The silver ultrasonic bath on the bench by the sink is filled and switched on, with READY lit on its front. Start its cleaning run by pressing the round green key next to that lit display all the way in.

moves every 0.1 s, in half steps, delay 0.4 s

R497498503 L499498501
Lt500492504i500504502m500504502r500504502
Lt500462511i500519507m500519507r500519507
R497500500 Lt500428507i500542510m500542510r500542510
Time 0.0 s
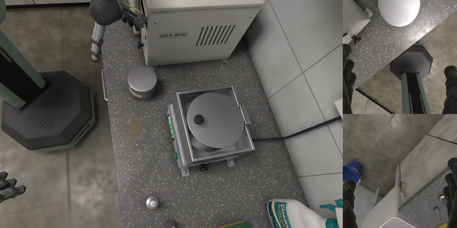C569 R424611237500600500553500585126t500425645i523574647m500574647r477574647e368547290 L471618346501600500446500416126t500576645i523426647m500426647r477426647e434543414

Lt500403490i500554508m500554508r500554508
Lt500411476i500549503m500549503r500549503
Li500532499m500532499r500532499
Lt500473485i500509499m500509499r500509499
Lt500489494i500503499m500513498r500503499
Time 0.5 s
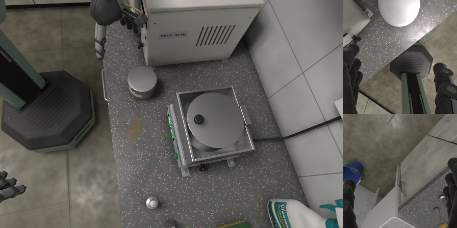C569 R424611237500600500553500585126t500425645i523574647m500574647r477574647e368547290 L471618346501600500446500416069t500537656i523450655m500450655r477450655e434543414

Lt500495496i500506492m500527489r500506492
Lt500508499i500508474m500522473r500508474
Lt500514499i500503459m500519457r500503459
Lt500518500i500495463m500514459r500495463
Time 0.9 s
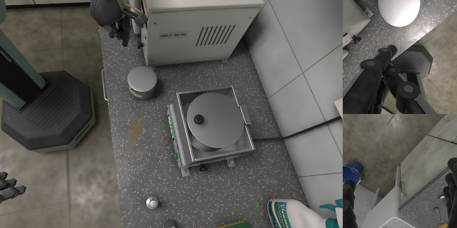C569 R424611237500600500553500585126t500425645i523574647m500574647r477574647e368547290 L471618346501600500446500416000t500481644i523487656m500470658r477487656e434543414

Lt500518502i500491476m500514468r500491476
Lm500505485
Lt500506500i500496496m500499497r500496496
Lt500502499m500500496
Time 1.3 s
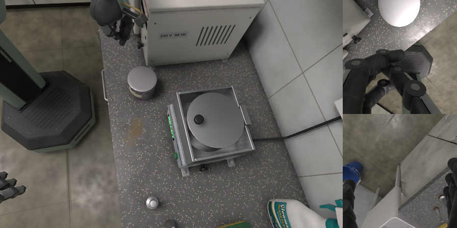C569 R424611237500600500553500585126t500425645i523574647m500574647r477574647e368547290 L471618346501600500446500416000t500486641i523497625m500474639r477497625e434543414

L498504490500500494500t500501500m500501496
L501510472498502487500t500499500m500501496
L505520447498502479500t500500501
L508528429496504472500t500500501m500501498
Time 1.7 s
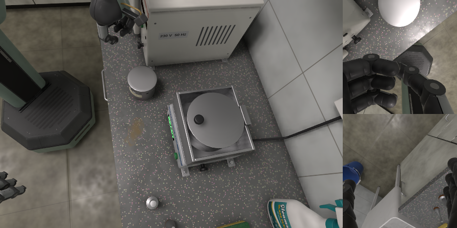C569 R424611237500600500553500585126t500425645i523574647m500574647r477574647e368547290 L471618346501600500446500416000t500500643i523489609m500487614r477489609e434543414

L510534417496504466500m500501499
L513534414495504463500t500500501
L513536414495504463500
L512538416494504465500t500499501
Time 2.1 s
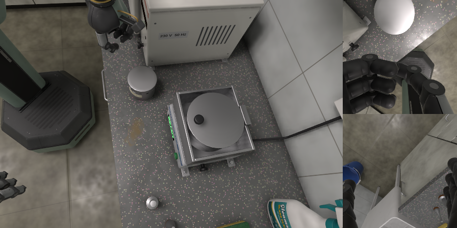C569 R424611237500600500553500585126t500425645i523574647m500574647r477574647e368547290 L472622337512599499446506416000t500500643i523489608m500488609r477489608e434544408

L513540417494504465500
L517540418493504464500
L519542420494504462500
L520544421495504463500e484550410
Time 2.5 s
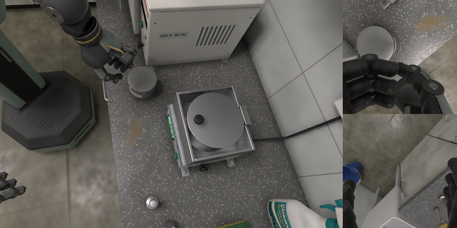C569 R424611237500600500553500585126t500425645i523574647m500574647r477574647e368547290 L476630318537593495446518418000t500501645i523489608m500488609r477489608e432547392

L522546423495504463500e495566414
L525550425494504465500e506584419
L528554431495506463500e512600424
L531558436494506462500e512612430
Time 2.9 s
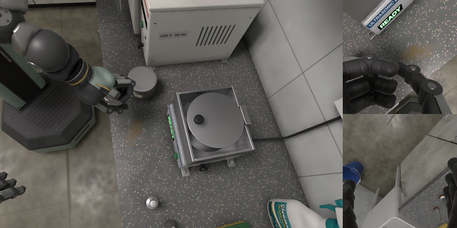C569 R424611237500600500553500585126t500425645i523574647m500574647r477574647e368547290 L480639300560580491450528418000t500500645i523489608m500488609r477489608e428555373

L536562446494504465500e508614440
L539566460496504466500e508614453
L534556477497504470500e510600468
L524538495498502479500e512572487
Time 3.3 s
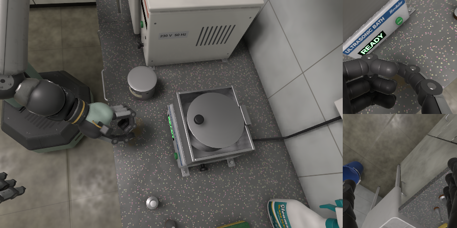C569 R424611236500600500553500585126t500425645i523574647m500574647r477574647e368547290 L486650283578561486455538419000t500500645i523489608m500488609r477489608e430574357

L516520504498502487500e511542497
L506508505
L502500504499500499500
hold
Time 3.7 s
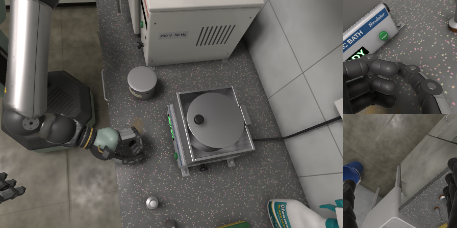C569 R424611236500600500553500585126t500425645i523574647m500574647r477574647e368547290 L493662274589543482462545419000t500500645i523489608m500488609r477489608e432594350

hold
hold
L499498504
L499496507
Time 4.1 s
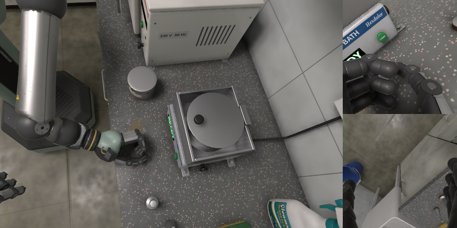C569 R424611237500600500553500585126t500425645i523574647m500574647r477574647e368547290 L495664275590539482464545419000t500500645i523489608m500488609r477489608e432596350

hold
hold
L500498503
L514498499e509514502
L528496499500498500500e516524509
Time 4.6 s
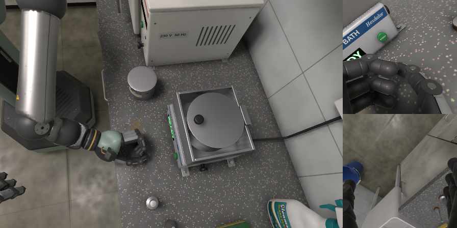C569 R424611236500600500553500585126t500425645i523574647m500574647r477574647e368547290 L495664275590539482464545419000t500500645i523489608m500488609r477489608e433595350

L541496499e519528509
L547496499499498499500e516528509
L545496501499498499500e516528509
L544498505500498500500e517528510
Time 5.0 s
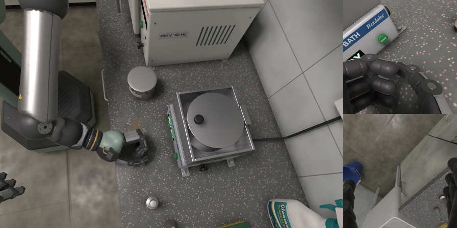C569 R424611236501600500553500585126t500425645i523574647m500574647r477574647e368547290 L498664274590539482464545418000t500500645i523489608m500488609r477489608e434598351

L540496507e516522512
L531498507e515518513
L526496510
L519498509
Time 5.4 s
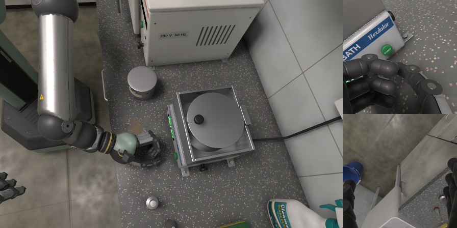C569 R424611236500600500553500585126t500425645i523574647m500574647r477574647e368546291 L508663274591539484466546418000t500500645i523489608m500488609r477489608e438603353

L515498508
L513498506
L510498507
L509498505
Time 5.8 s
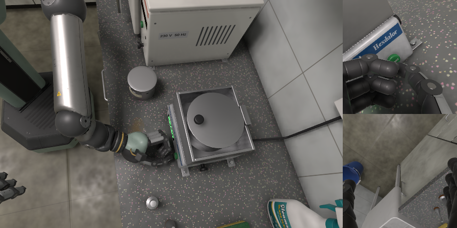C569 R424611237500600500553500585126t500425645i523574647m500574647r477574647e368547290 L514663275591539484466546418000t500500645i523489608m500488609r477489608e441605356

hold
hold
L494498503t500501500
L480494501
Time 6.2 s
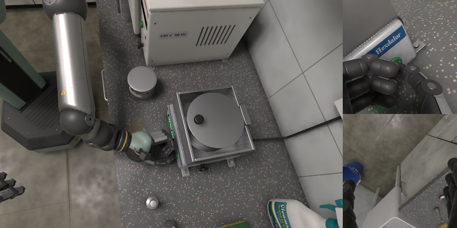C569 R424611236500600500553500585126t500425645i523574647m500574647r477574647e368547290 L516663275590539484465546418000t500500645i523489608m500488609r477489608e441605356

L457486494
L439474487
L430460485
L430446485
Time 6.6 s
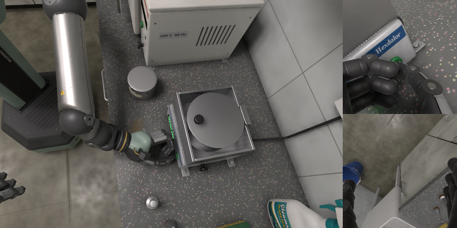C569 R424611236500600500553500585126t500425645i523574647m500574647r477574647e368547290 L514663275591539484466546418000t500500645i523489608m500488609r477489608e441604356

R499498504 L437438489
L447430490
L454428491
L460430493
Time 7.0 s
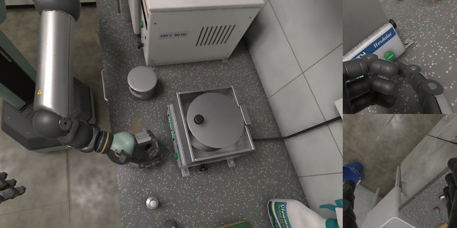C569 R424611236500600500553500585126t500425645i523574647m500574647r477574647e368547290 L500655272591539484466545418000t500500645i523489608m500488609r477489608e437600353

L472446499
L483464501e478474491
L492482500
hold
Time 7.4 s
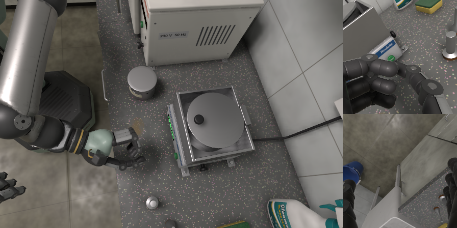C569 R424611237500600500553500585126t500425645i523574647m500574647r477574647e368547290 L490641269591539484465545418000t500500645i523489608m500488609r477489608e432592351

hold
hold
Lt500503502i500499504m500500504r500499504
Lt500521507i500491521m500491521r500491521
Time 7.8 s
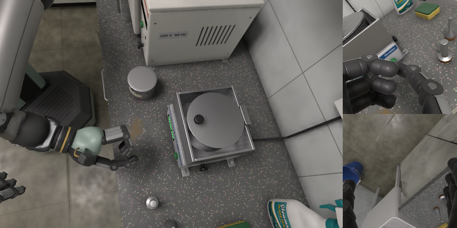C569 R424611237500600500553500585126t500425645i523574647m500574647r477574647e368547290 L487636269591539484466546418000t500500645i523489608m500488609r477489608e429588350

Lt500546508i500467537m500467537r500467537
Lt500561502i500450534m500450534r500450534
Lt500558495i500447518m500447518r500447518
Lt500540492
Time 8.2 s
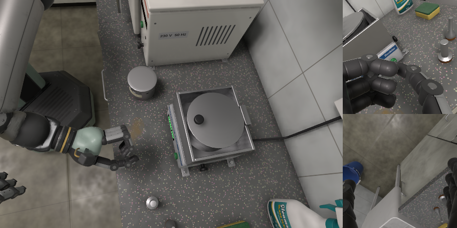C569 R424611237500600500553500585126t500425645i523574647m500574647r477574647e368547290 L487636269591539484466546418000t500504647i523487614m500487615r477487614e429588350

Lt500524492
Lt500511496i500494499m500495499r500494499
Lm500498499
Lt500502499
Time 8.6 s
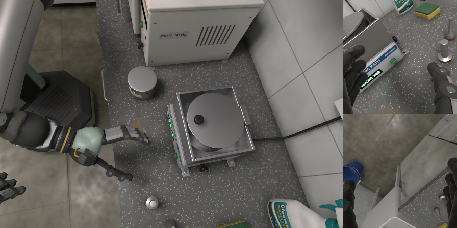C569 R424611237500600500553500585126t500425645i523574647m500574647r477574647e368547290 L487636269591539484466546418115t500564649i523432648m500431648r477432648e429588350

hold
hold
hold
hold
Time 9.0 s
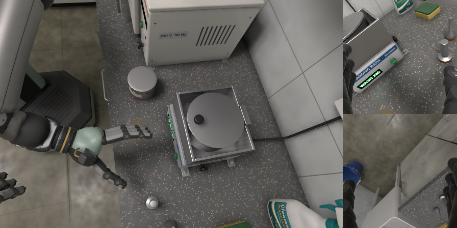C569 R424611237500600500553500585126t500425645i523574647m500574647r477574647e368547290 L487636269591539484466546418126t500575645i523426647m500426647r477426647e429588350

hold
hold
hold
hold
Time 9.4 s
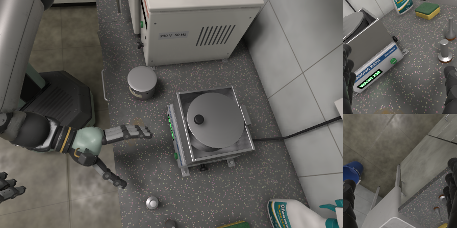C569 R424611237500600500553500585126t500425645i523574647m500574647r477574647e368547290 L487636269591539484466546418126t500575645i523426647m500426646r477426647e429588350

hold
hold
hold
hold
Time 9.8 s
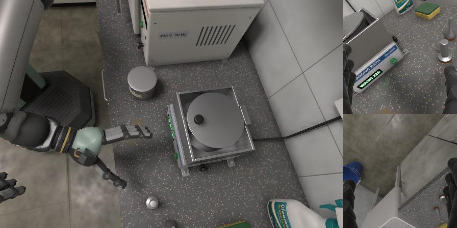C569 R424611237500600500553500585126t500425645i523574647m500574647r477574647e368547290 L487636269591539484466546418126t500575645i523426647m500426646r477426647e429588350

hold
hold
hold
hold
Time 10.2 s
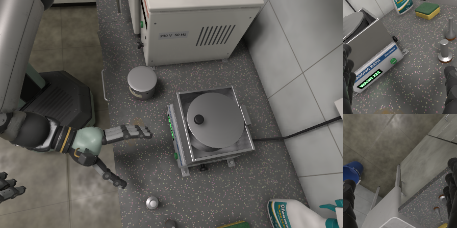C569 R424611237500600500553500585126t500425645i523574647m500574647r477574647e368547290 L487636269591539484466546418126t500575645i523426647m500426646r477426647e429588350

done
